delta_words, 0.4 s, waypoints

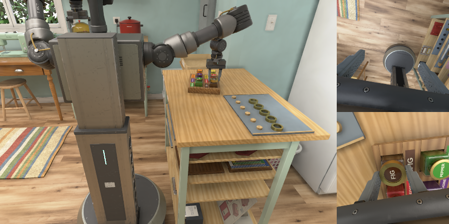R 290 463 1255, 0 100 0, -100 0 3, 50. L -548 208 1401, 0 100 0, 100 0 6, 110. Base. Camera 1390, 0 49 87, 100 -1 0

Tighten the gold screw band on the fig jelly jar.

R right 1 away 1 cw 40 close 12 L right 0 B500500500
